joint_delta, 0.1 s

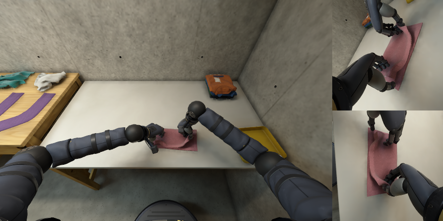R joints 38 25 -51 95 41 -91 -2, 483 -123 51, -25 -39 -89, 59 67 -46, 6, tips 15 36 125, 21 57 125, 4 57 125, -12 52 122, -28 53 109. L joints 46 37 -79 106 28 -50 33, 480 51 28, 7 2 -100, -72 69 -4, 51, tips 15 -13 125, 21 -79 125, 4 -80 125, -12 -78 121, -28 -80 109. Torso joints 739. Base. Head 0 49. Camera 129 0 668, 66 0 -75, 0 -100 0

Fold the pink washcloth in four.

R506490492481499488498498t500501500i500499500m500500500r500500500l500500500 L506495497492511507487491t501491499i500505500m500503500r500498500l499498500 B500500500
